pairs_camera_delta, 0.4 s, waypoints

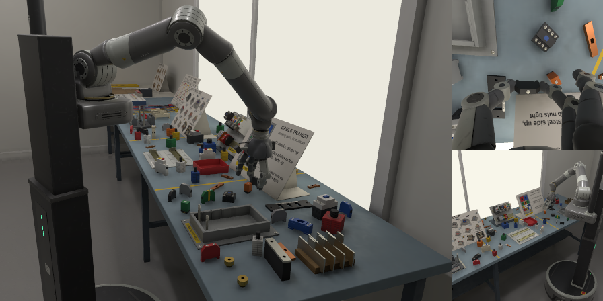R 114 114 1449, -6 94 35, -39 -34 85, 43, tips 0 -35 175, 30 96 176, 0 31 178, -30 96 176. Base. Camera 608, 3 -96 -29

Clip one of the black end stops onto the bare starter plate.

position x=-65 y=-62 z=+57 rotation rx=-0.3 ry=+9.4 rz=+3.5 grip=-15 thumb thumb_x=+0 thumb_y=+25 thumb_z=-8 index index_x=+0 index_y=-1 index_z=+1 middle middle_x=+0 middle_y=-37 middle_z=-15 ring ring_x=+0 ring_y=-1 ring_z=+0
